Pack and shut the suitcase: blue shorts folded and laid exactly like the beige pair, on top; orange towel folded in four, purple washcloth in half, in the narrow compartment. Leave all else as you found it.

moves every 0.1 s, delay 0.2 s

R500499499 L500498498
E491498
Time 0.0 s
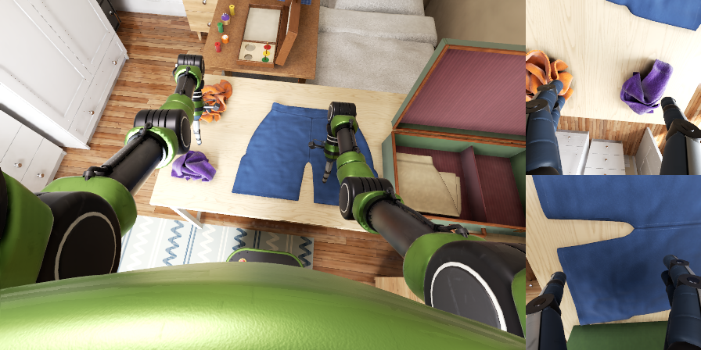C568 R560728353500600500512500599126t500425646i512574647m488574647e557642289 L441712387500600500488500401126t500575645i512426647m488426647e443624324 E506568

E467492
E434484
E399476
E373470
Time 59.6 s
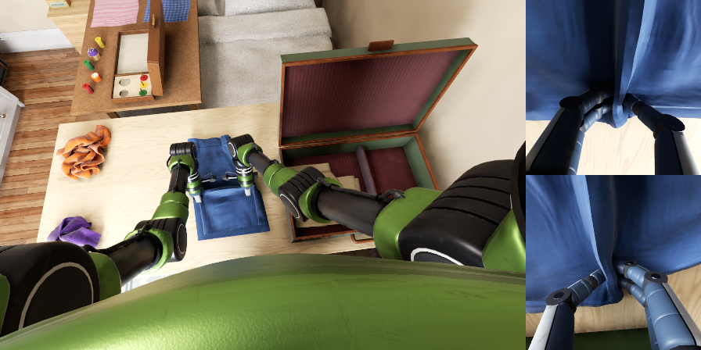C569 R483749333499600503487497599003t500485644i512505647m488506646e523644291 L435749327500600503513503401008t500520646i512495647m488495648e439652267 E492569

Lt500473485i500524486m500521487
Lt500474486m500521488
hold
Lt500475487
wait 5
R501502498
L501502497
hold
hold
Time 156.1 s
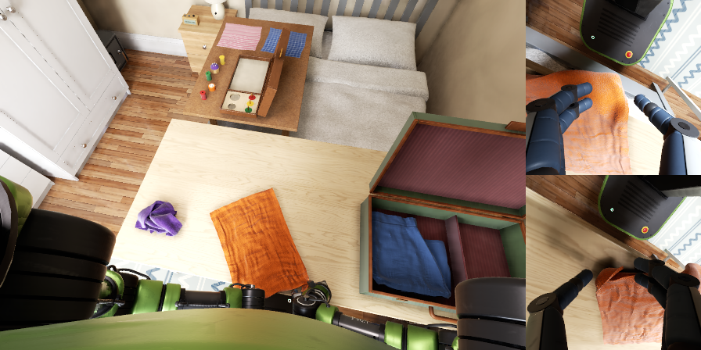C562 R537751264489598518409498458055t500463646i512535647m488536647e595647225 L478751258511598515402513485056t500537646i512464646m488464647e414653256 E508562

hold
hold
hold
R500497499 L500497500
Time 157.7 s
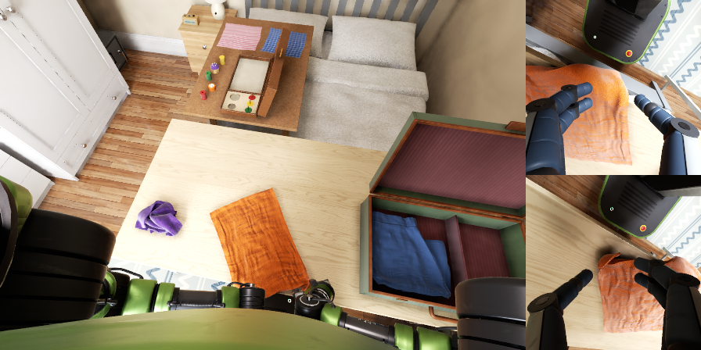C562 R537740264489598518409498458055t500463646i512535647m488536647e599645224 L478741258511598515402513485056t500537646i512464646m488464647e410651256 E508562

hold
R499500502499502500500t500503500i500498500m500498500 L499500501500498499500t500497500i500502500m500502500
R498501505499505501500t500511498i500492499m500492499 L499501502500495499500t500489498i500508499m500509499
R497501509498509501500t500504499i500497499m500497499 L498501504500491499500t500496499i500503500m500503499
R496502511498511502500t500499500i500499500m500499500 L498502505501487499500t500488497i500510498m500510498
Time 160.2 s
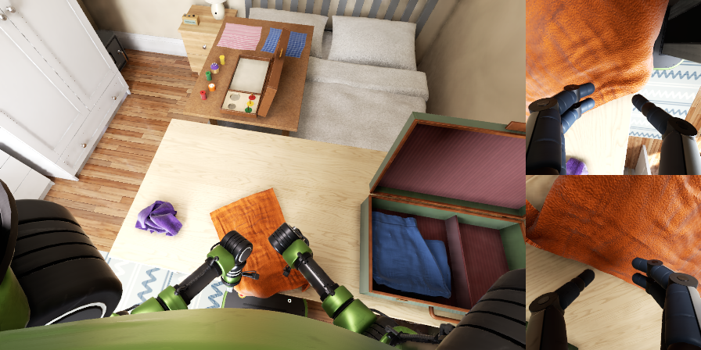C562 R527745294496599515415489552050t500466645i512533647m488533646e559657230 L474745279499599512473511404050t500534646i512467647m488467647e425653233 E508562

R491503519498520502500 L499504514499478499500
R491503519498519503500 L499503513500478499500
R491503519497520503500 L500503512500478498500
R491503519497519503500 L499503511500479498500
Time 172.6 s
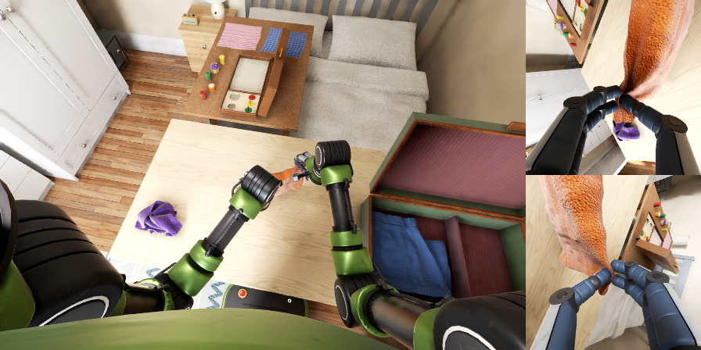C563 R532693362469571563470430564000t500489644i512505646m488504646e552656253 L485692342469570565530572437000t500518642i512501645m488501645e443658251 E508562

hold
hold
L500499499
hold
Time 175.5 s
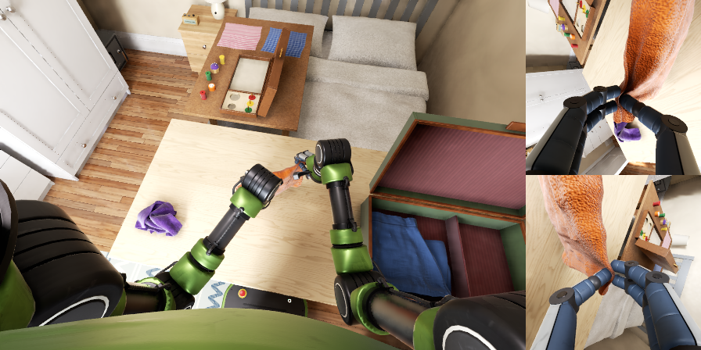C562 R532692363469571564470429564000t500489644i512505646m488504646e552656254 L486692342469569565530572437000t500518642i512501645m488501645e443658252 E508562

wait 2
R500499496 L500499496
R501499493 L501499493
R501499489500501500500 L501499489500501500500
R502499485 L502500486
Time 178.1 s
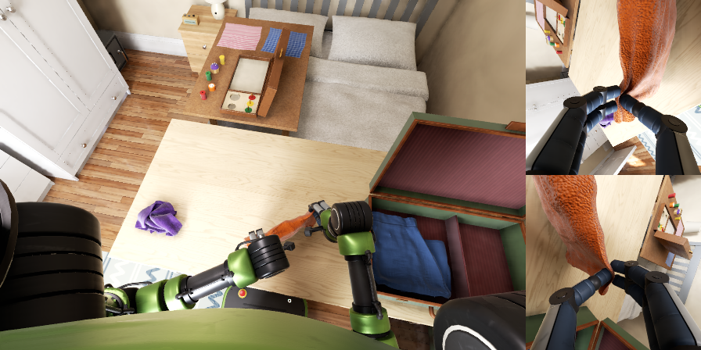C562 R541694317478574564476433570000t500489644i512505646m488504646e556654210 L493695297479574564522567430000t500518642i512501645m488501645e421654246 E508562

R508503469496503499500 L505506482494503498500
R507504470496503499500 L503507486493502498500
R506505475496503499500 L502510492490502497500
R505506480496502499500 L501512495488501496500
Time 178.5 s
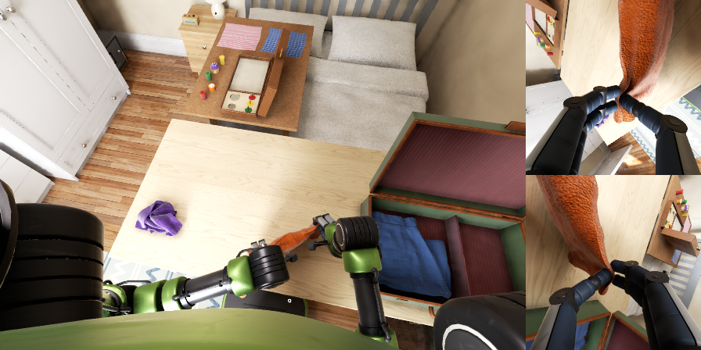C562 R543695307481577561478436573000t500489644i512505646m488504646e557650201 L495696289483578560522563425000t500518642i512501645m488501645e419654248 E508562

R503510487496502498500 L500516498486500496500i500519489
R502515491495501498500 L500518499486500496500
R501522495494501498500 L500520500486500496500
R501526497493500498500 L500520502488500496500t500478490
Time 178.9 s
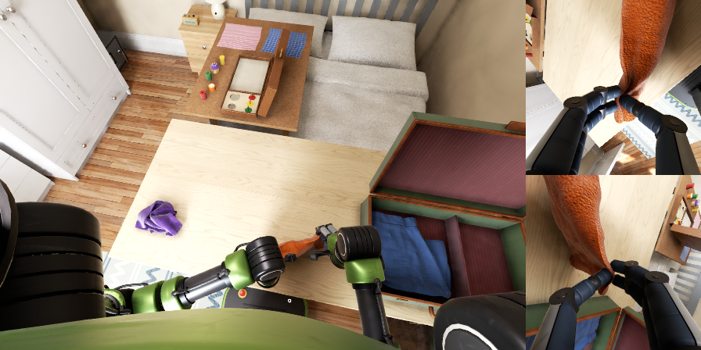C562 R545698300484580558479440577000t500489644i512505646m488504646e557648196 L496701288486586549523551417000t500518642i512501645m488501645e419654246 E508562

R499529502494500498500 L498520506490500497500
R498528507495500499500 L496521511493500498500
R495525514496500499500 L495521517495501499500
R494521520 L494520522496501499500
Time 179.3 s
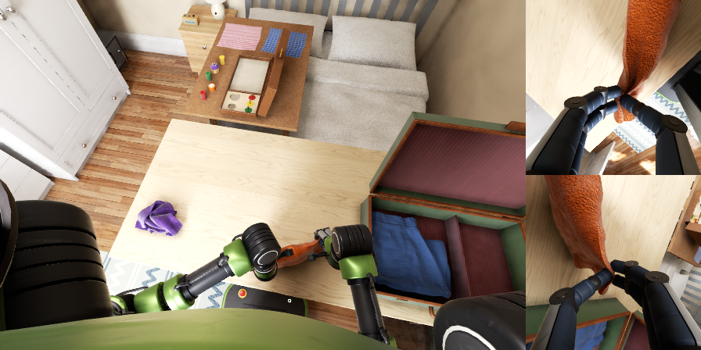C562 R545707300486584552478446581000t500489644i512505646m488504646e558649198 L495708288490593536525538411000t500518642i512502645m488501645e421654242 E508562

R493518524498500499500 L493519525496500499500
R493517526498500500500 L492518526496500499500
R492517526497500499500 L492518525497500499500
R492518525497500499500 L492518523497500499500
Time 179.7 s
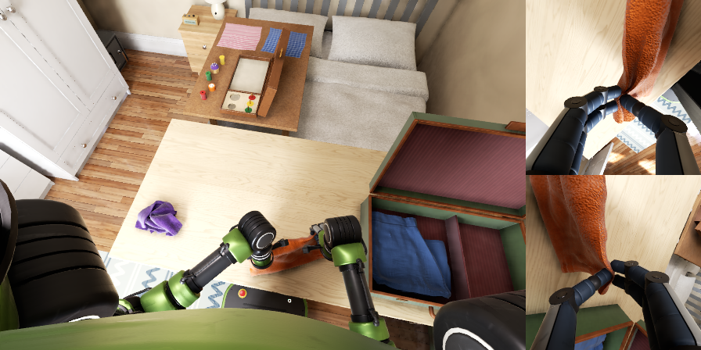C562 R543714306486586550477448583000t500489644i512505646m488504646e558652206 L494715295491595531525532409000t500518642i512502645m488501645e426655240 E508562

R492519524496500499500 L493519522497500499500
R493520523495500499500 L493520522497500499500
R493520523494500498500 L493520522497500499500
R493520523493500498500 L493520522497500499500
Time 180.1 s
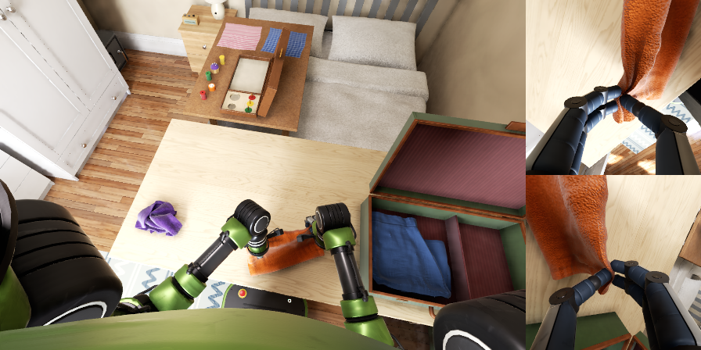C562 R541721315487588546477452585000t500489644i512505646m488504646e557655217 L491721303492596527525528408000t500518642i512502645m488501645e432656241 E508562

R493520523493500498500 L493520522
R493520523493500498500 L493521522497500499500
R493521523493500498500m500478488 L493521522
R493521523493500498500 L494520521497500499500
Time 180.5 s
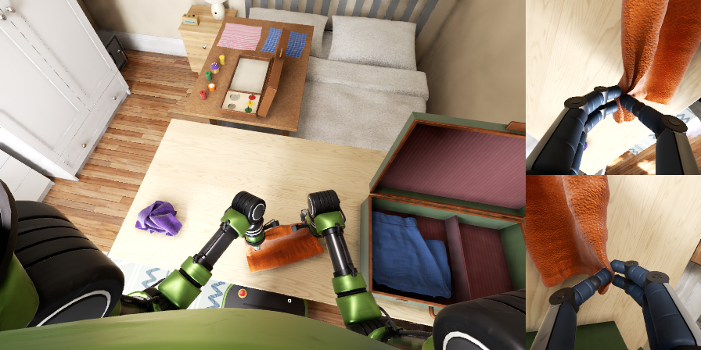C562 R539728322489591539476459588000t500489644i512505646m488504646e555657230 L489729311493597524526525407000t500518642i512502645m488501645e437657244 E508562

R493520522491500498500 L494519521496500499500
R493519522489500497500 L494519521495500499500
R493518521487500496500 L493519520494500498500
R493518521486500496500 L494518520494500498500
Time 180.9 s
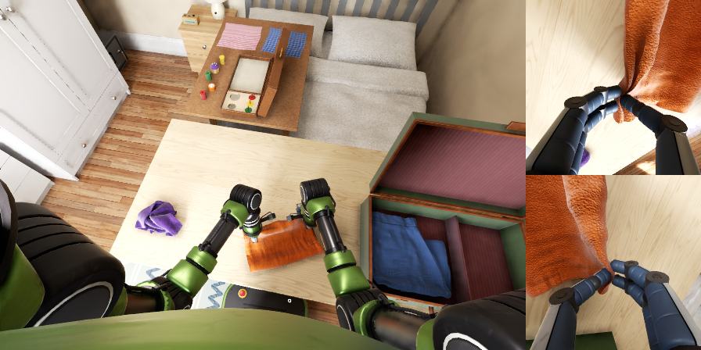C562 R537735330491595530475468592000t500489644i512504646m488504646e553657244 L487736318495598520526520406000t500518642i512502645m488501645e442658250 E508562

R494516519487500496500 L494517518495500498500
R495514517488500497500 L495515516496500499500
R496511514490500497500 L496512513496500499500
R496509511492500498500 L497510511
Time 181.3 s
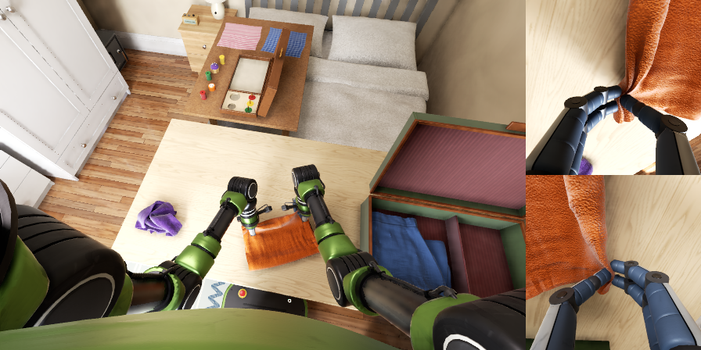C563 R534742337496599515474484595000t500489644i512504646m488503646e549654263 L485742325497599513526513404000t500518643i512502645m488501645e447658259 E508562

R497507508494500498500 L497507508498500500500
R498505506496500499500 L498506506498500500500
R499502503497500499500
hold
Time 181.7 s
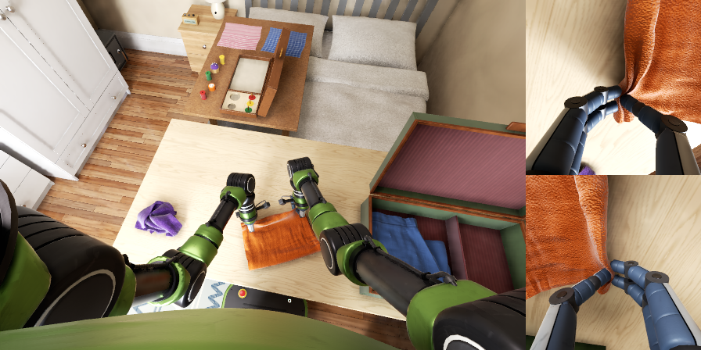C563 R533745340498600506474494596000t500489644i512504646m488503646e545648278 L484746329497600509526510404000t500518643i512502645m488501645e450657265 E508562

hold
hold
hold
hold
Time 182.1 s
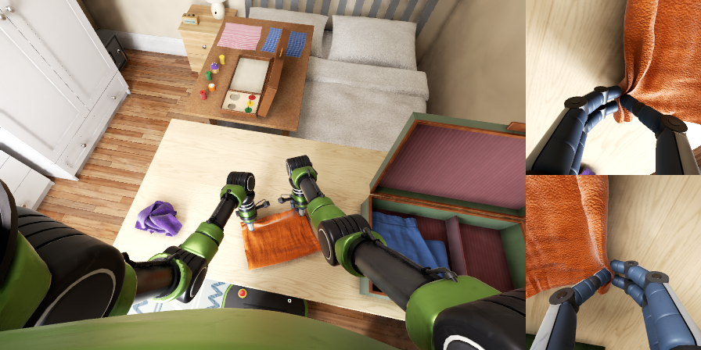C563 R533746341499600504474496596000t500489644i512504646m488503646e544645283 L484746329497600508526509404000t500518643i512502645m488501645e450657267 E508562

R500501500501500500500 L499501500
R500502501 L499502501
R500504502502500500500 L499504503499500499500
R499505503502500501500 L499505504498500499500
R499507503502500501500 L498508505497500499500
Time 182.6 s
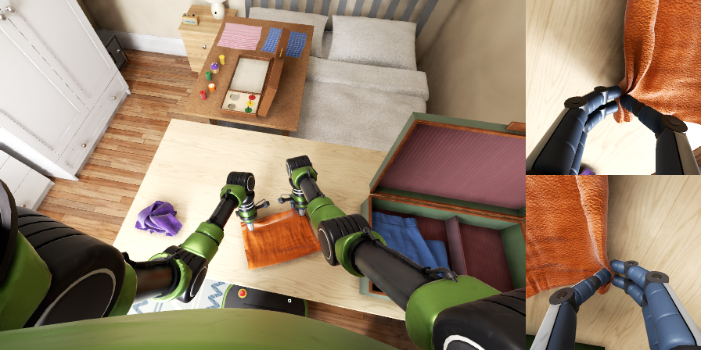C563 R533746341499600504474496596000t500489644i512504646m488503646e544645283 L484747329497600508526509404000t500518643i512502645m488501645e450657268 E508562

R498508505503500501500 L498509505497500499500
R498510505503500501500 L498510506497500499500
R498510506503500501500 L498510506496500499500
R498509505503500501500 L498509506
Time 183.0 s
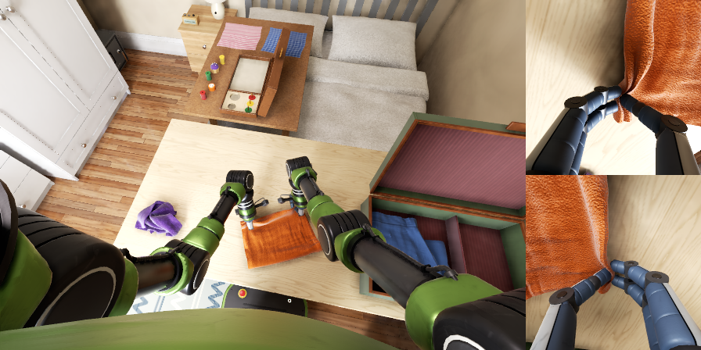C563 R533749343498600507474493596000t500489644i512504646m488503646e544644286 L483749331499600505527506404000t500518643i512502645m488502645e452656272 E508562

R499507503 L498508505497500499500
R499505502502500500500 L499506503
R499503501502500500500 L499504502
L500502501499500500500
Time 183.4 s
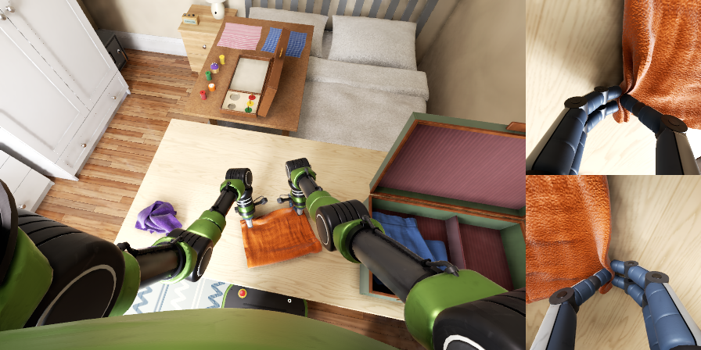C563 R532752345497599510474489596000t500489644i512504646m488503646e543640290 L483753333500600501527502404000t500518643i512502645m488502645e453654278 E508562

L500501500
hold
hold
hold
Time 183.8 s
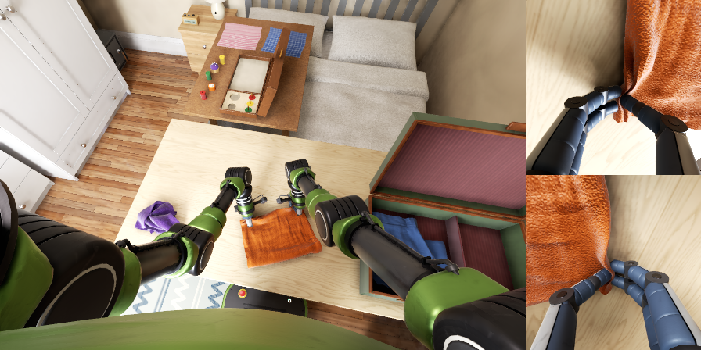C563 R532753346497599512474488596000t500489644i512504646m488503646e542639292 L482754334500600500527500404000t500518643i512502645m488501645e454653281 E508562

hold
Rt500523488i500483491m500483490 Lt500481492i500514491m500514492
R501499499t500506496i500500498m500500497 Lt500493498i500496498m500496499
Rt500486501i500520501m500520501 L500500499501500500500t500508502i500480501m500475502
R500498499t500478502i500523501m500526501 L500499499t500514503i500474502m500469502
R500497500501500501500t500476502i500526500m500526500 L500498500t500518504i500473502m500472501
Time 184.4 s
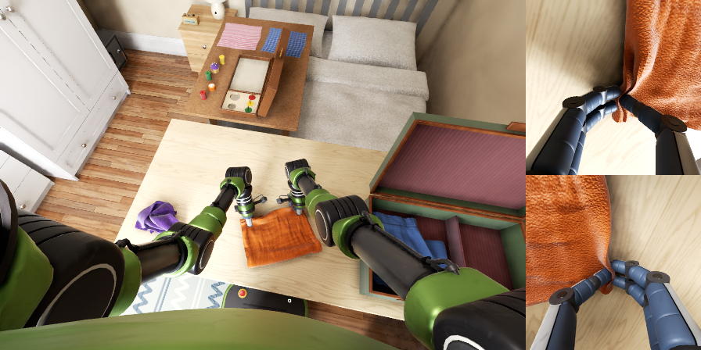C563 R532753346497599512474488596000t500489644i512507646m488506646e542639292 L483754334500600500527500404002t500517642i512499645m488497645e454653281 E508562

Rt500487501i500514500m500514500 L500497500501500500500t500511502i500481501m500485500
R500497499t500496500i500506500 Lt500503500i500490500
R500497498501500500500m500501500 L500498499501500501500m500499500
R500497499 L500498499
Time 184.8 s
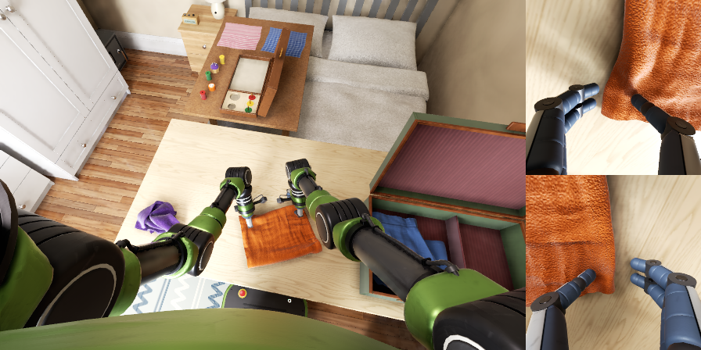C563 R532753346496599512474487596047t500467645i512532646m488531646e543640291 L482753334500600501527501404046t500534646i512471647m488469647e454653280 E508562

Ri500499500 L500498500
R500498501501500500500 L499498501501500500500
R499497502 L499497503
R498495505502500501500 L498496505502500500500
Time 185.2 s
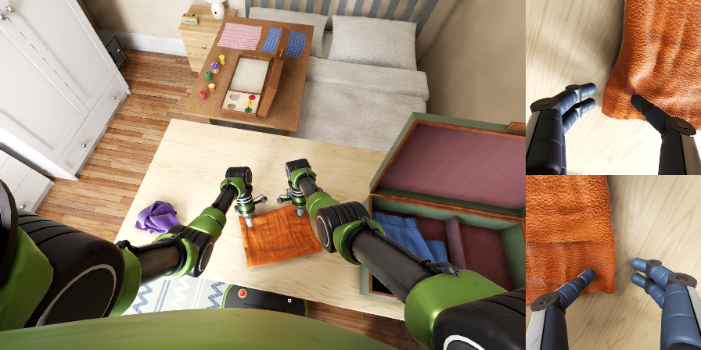C563 R532752346496599513474486596047t500467645i512531647m488531646e543641289 L482753335499600501527502404047t500532645i512469646m488468647e454654280 E508562

R498494507503500501500 L498494507502500501500
R498492508504500501500 L497491508504500501500
R498489508504500501500 L497488508505500501500
R498486505504500501500 L498486505506500502500
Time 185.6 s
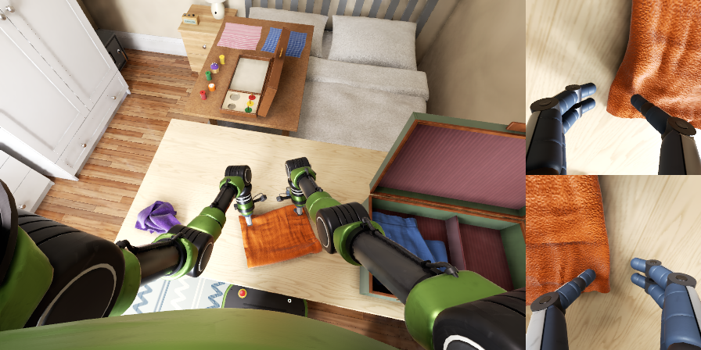C563 R531751348496599515474484595047t500467645i512531647m488531646e543641289 L482752337499600503527503404047t500532645i512469646m488468647e454654280 E508562

R499484501504500501500 L499484502506500502500
R500483499503500501500 L500483499507500502500
R500482498503500501500 L501482498507500502500
R500483498 L501483498506500502500
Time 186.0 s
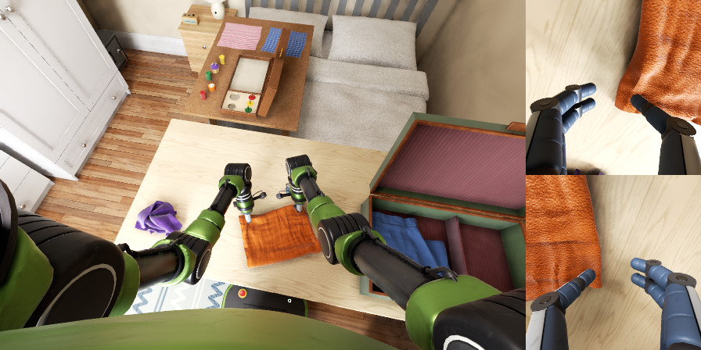C563 R531747350495598520474480594047t500467645i512531647m488531646e544645283 L481747339497599510526510404047t500532645i512469646m488468647e452655276 E508562

R500485498502500501500 L501485498505500501500
R501489499 L500489498503500501500
R501492500502500500500 L500492499503500501500
R500496499501500500500
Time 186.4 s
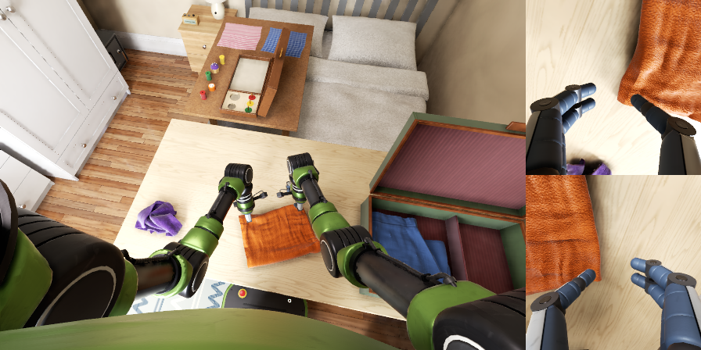C563 R531741351494597522474477594047t500467645i512531647m488531646e545648277 L481742339496598517526517405047t500532645i512469646m488468647e451656270 E508562

R500497499 L500498499
hold
hold
hold
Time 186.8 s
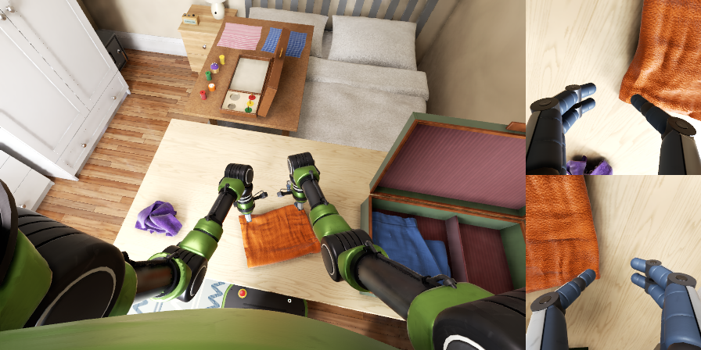C563 R531740351493597523474476594047t500467645i512531647m488531646e546649275 L481740339495598519526519405047t500532645i512469646m488468647e450657268 E508562

R500500496500498500500t500496500i500505500m500504500 L501499499500498499500t500504500i500495500m500496500
R500500493500496499500t500494500i500507500m500506500 L502500499499495499500t500506500i500493500m500494500
R500501488500492499500i500506500m500506500 L503500499499492499500t500506500i500494500
R499501485500489499500 L505501500499489499500
R499502480500486499500 L507501500499486498500
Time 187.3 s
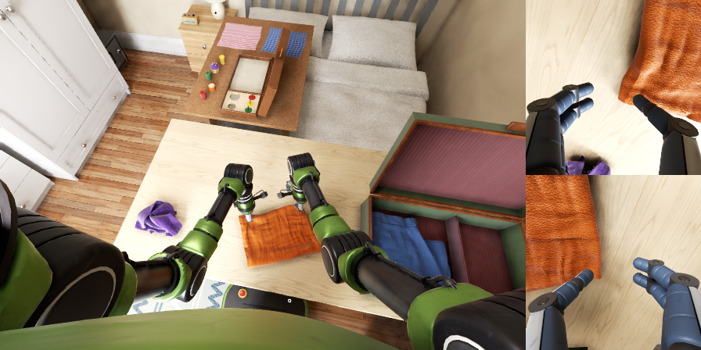C563 R531740349493597523472476593055t500463646i512536647m488535646e546650274 L482740339495598518529519406055t500536645i512464647m488465647e450657268 E508562

R499501478500484498500 L508501500498484498500
R499502474500482498500 L509501499498482498500
R499501474500481497500 L509501499498482498500
R498502474500481497500 L510502499498481498500
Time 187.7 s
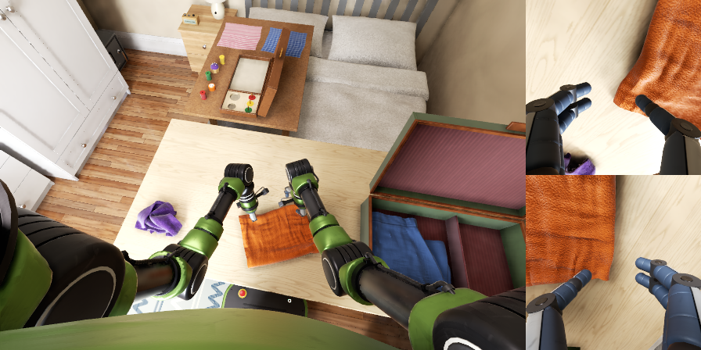C563 R530741344491597522459477588059t500462645i512537647m488537646e546652269 L483741339494599516542517411059t500539645i512463646m488463647e450656269 E508562

R498502474500481497500 L510502500498481498500
R497502474499482497500 L511502500498481498500
R497502475499482497500 L511501499498482498500
R496502475499482497500 L512501499498482498500
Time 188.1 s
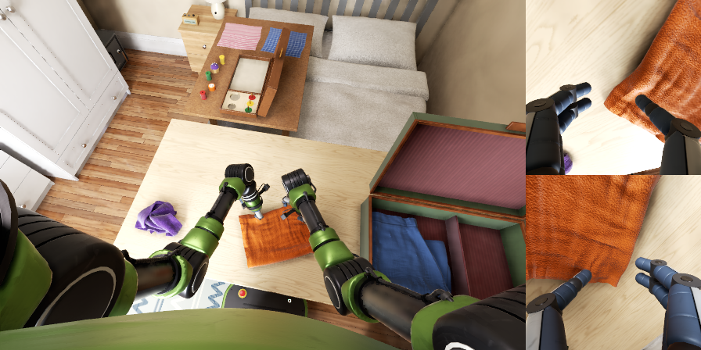C563 R530742335490598519438479575059t500462645i512537647m488538646e547655260 L487742339493599511563513423059t500539645i512462646m488463647e451656270 E508562

R496502475500481497500 L512501499498481498500
R495502475500481497500 L512501499499481498500
R495502475500481497500 L512502498499481499500
R494502475499481497500 L513502498499481499500
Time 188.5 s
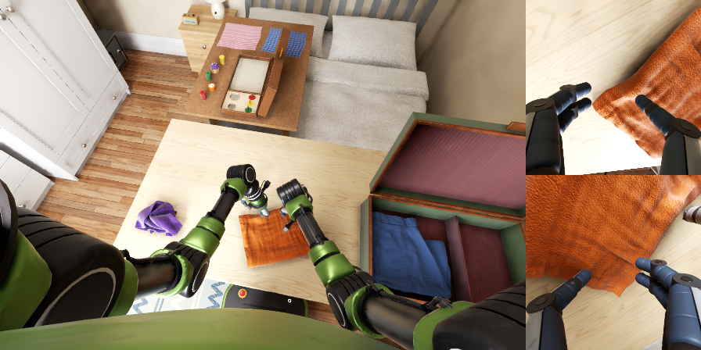C563 R528742326489598516422482560059t500462645i512537647m488538646e548656252 L491742339493599507578510439059t500539645i512462646m488463647e451656270 E508562

R494502475499482497500 L514502498498481499500
R494502475499482497500 L514501498498481498500
R494502475499482497500 L513502498499482498500
R494502475499481496500 L513502498499482498500
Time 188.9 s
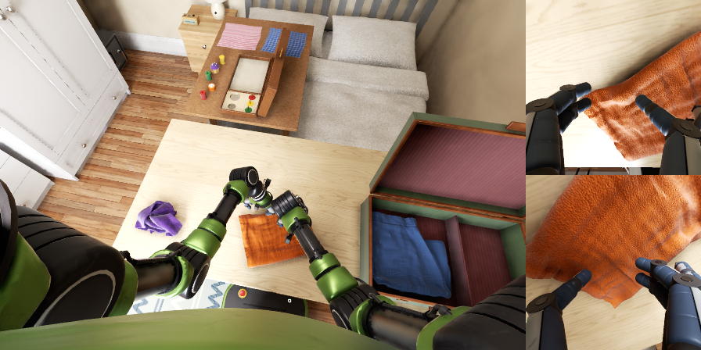C562 R526743318490599513410485542059t500462645i512537647m488538646e550657245 L495743339492600503590508457059t500539645i512462646m488463647e451656270 E508562

R494502475499481496500 L513502498499481499500
R494502475500481497500 L513501498498481499500
R495502475499482497500 L513501498498481499500
R495502475499482497500 L513501499499481499500
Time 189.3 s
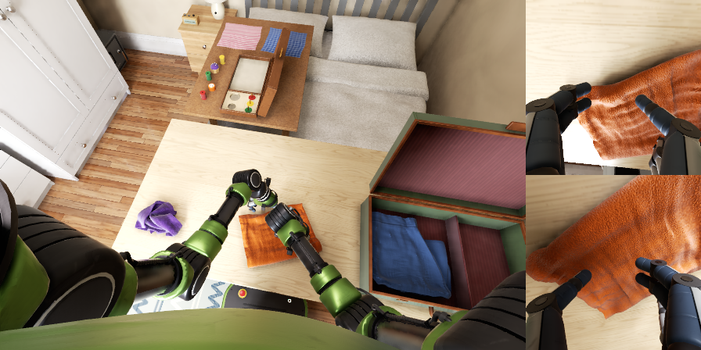C562 R524744311492599510403489524059t500462645i512537647m488538646e553658239 L499744338494600501597506475059t500539645i512462646m488463647e452656269 E508562

R495503475499482497500 L513502499499481498500
R495503475499481497500 L512502499499481498500
R495502475499481497500 L511502498499482498500
R495502478500483498500 L510501498499484499500
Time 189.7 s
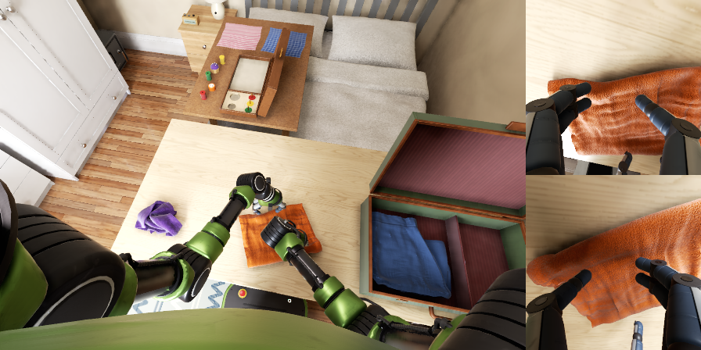C562 R522745302494600507400494500059t500462645i512537647m488538646e556658234 L504745338495600497600505500059t500539645i512462646m488463647e452656268 E508562

R496501481500486498500 L509501499499486499500
R497501484500489499500 L507501499499489499500
R498501488499492499500 L505501500500492499500
L503500499500495499500
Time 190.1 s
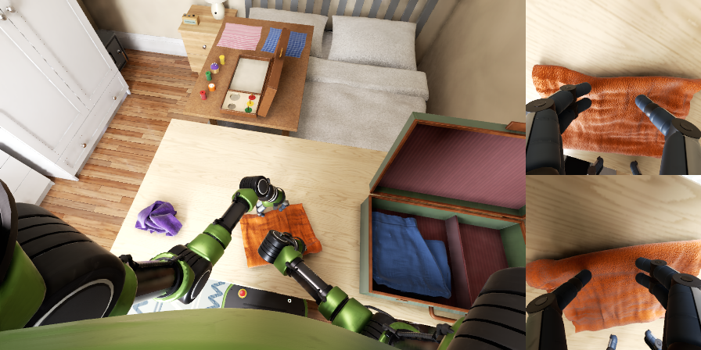C562 R521746295496600505402497481059t500462645i512537647m488538646e560657231 L508745338498600494598503519059t500539645i512462646m488463647e452656268 E508562

hold
hold
hold
L497499496499499499500
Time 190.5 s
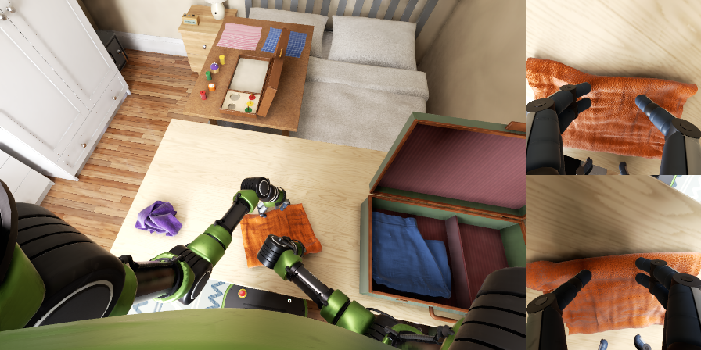C562 R520746293496600504403497476059t500462645i512537647m488538646e562657229 L509746338499600494597503525059t500539645i512462646m488463647e452656268 E508562

L494499492497498498500
L490499487495496496500
L487498483493495494500
L483497478491493492500
L480496474490492491500
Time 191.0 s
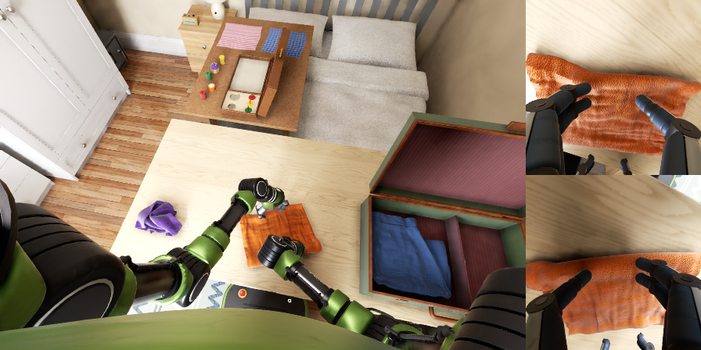C562 R520746293496600504403497476059t500462645i512537647m488538646e562657229 L508745336500600492597502526059t500539645i512462646m488463647e451657266 E508562

L478494471488491490500
L478492470488491490500
L478490470488491490500
L478490470488491490500
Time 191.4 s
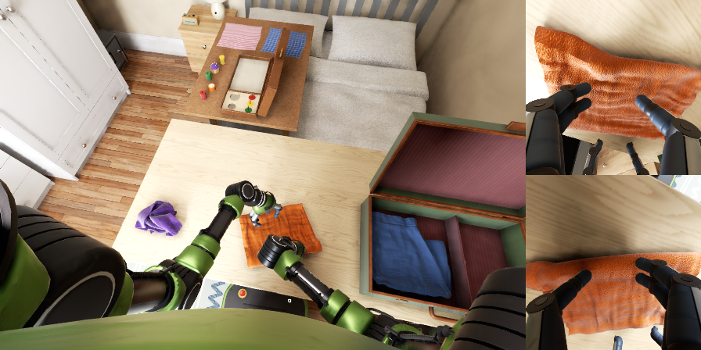C562 R520746293496600504403497476059t500462645i512537647m488538646e562657229 L502744328512597481594496535059t500539645i512462646m488463647e447658259 E508562

L478489470487491490500
L478489470487491490500
L478489470487491491500
L477491469488491491500
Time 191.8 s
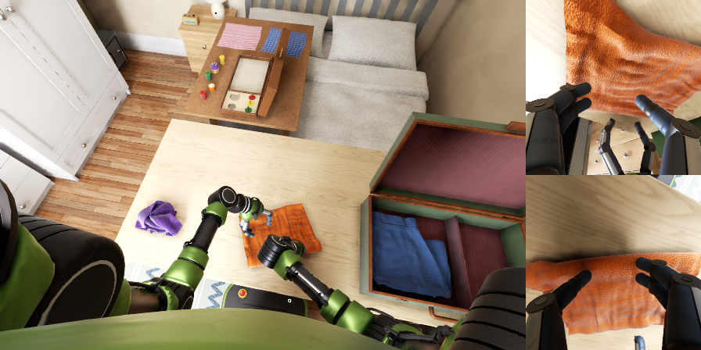C562 R520746293496600504403497476059t500462645i512537647m488538646e562657230 L494741318526591469588490546059t500539645i512462646m488463647e444658250 E508562

L477494469488491490500
L478498469488491490500
L478503470488490489500
L479508470488491489500
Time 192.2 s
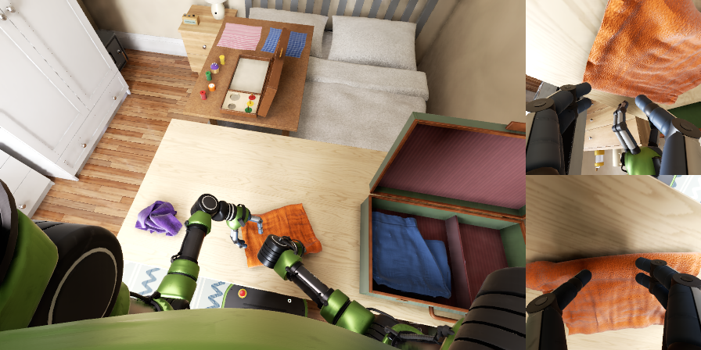C562 R520746293496600504403497476059t500462645i512537647m488538646e562657230 L487737308540582460581488557059t500539645i512462646m488463647e444657242 E508562

L478513470489491489500
L479516470490491489500
L480518472491492490500
L483517476492493491500
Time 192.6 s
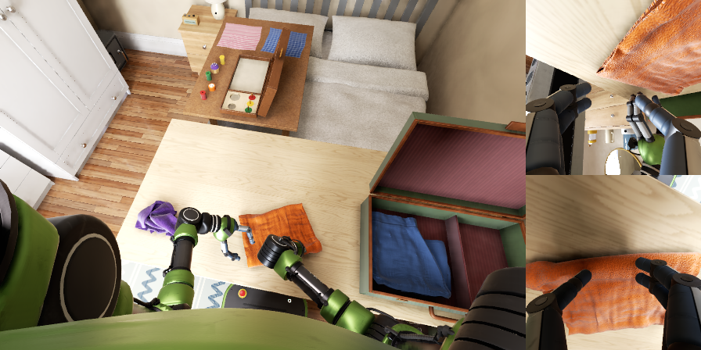C562 R520746293496600504403497476059t500462645i512537647m488538646e562657230 L480739298555570454573487567059t500539645i512462646m488463647e447656239 E508562

L487514482494495493500
L491510486495497495500
L495506492
hold
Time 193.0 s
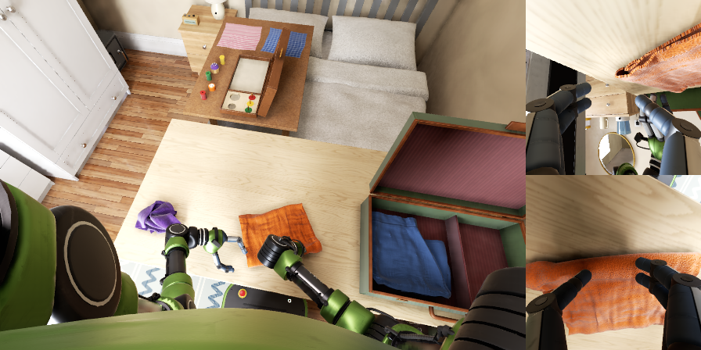C562 R520746293496600504403497476059t500462645i512537647m488538646e562657230 L474745289567559454564486575059t500539645i512462646m488463647e450657243 E508562

L499501498500500500500
hold
hold
L501499499
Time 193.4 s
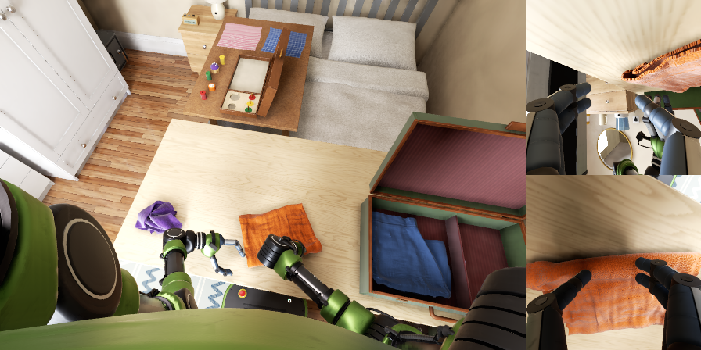C562 R520746293496600504403497476059t500462645i512537647m488538646e562657230 L472746287568556453563486576059t500539645i512462646m488463647e450657244 E508562

L502498501500500501500t500508500i500492500m500491500
L503496503501501502500t500517500i500483500m500483500
L505493506502502504500t500524500i500476500m500476500
L508489509504503505500t500518500
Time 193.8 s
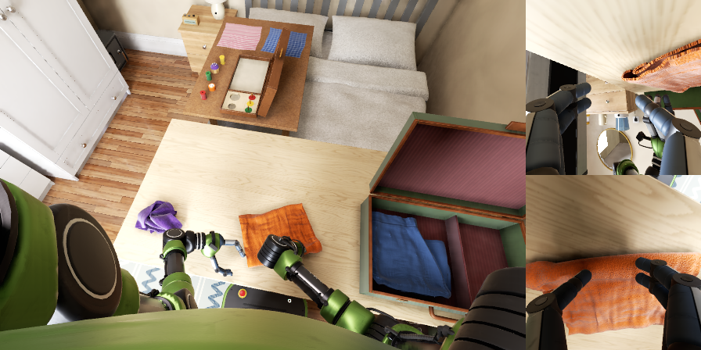C562 R520746293496600504403497476059t500462645i512537647m488538646e562657230 L473746287568556453563486576062t500540645i512461647m488461647e450657244 E508562

L511486513505505507500
L514483517506506508500
L517481521507507510500
L519478524508507511500
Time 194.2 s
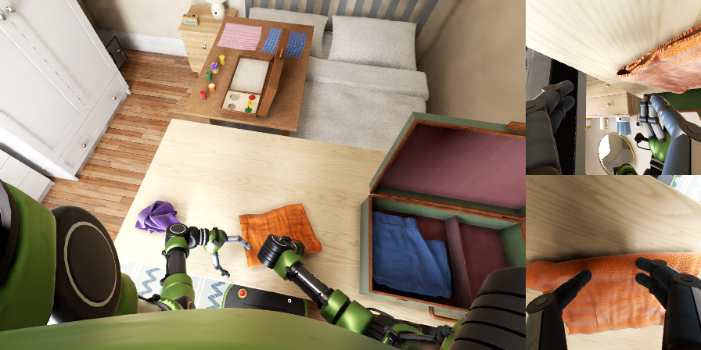C562 R520746293496600504403497476059t500462645i512537647m488538646e562657230 L475743290564561453566487574107t500563646i512438647m488438647e450657241 E508562

L521479525510508512500
L522481526510509512500
L522485526511509512500
L522488526512509512500
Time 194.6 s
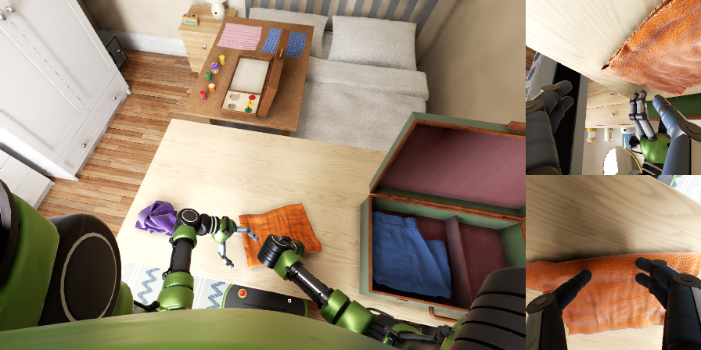C562 R520746293496600504403497476059t500462645i512537647m488538646e562657230 L480737298551573454574490566109t500564646i512437647m488437647e447656237 E508562

L522492526512509511500
L522495526512509511500
L522499527513509510500
L522503526513509510500
